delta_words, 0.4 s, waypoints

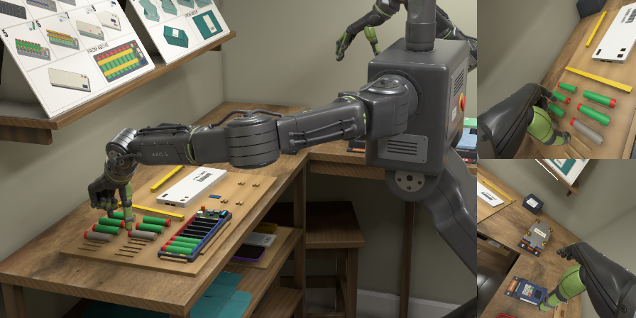R 330 453 2021, 0 100 0, -90 0 43, 96, tips 15 -12 123, 21 106 124, 4 106 125, -13 107 122, -28 104 102. L -284 667 1446, 1 100 0, 59 -1 -81, 49, tips 15 -3 124, 15 -90 125, 7 -44 74, -10 -40 66, -21 -39 60. Base. Camera 721, -1 35 94, 100 3 0

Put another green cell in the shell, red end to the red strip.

R down 1 L left 30 down 6 away 13 ccw 29 tipleft 1 open 1t500500500i500501500m500500500r500499500l500500500
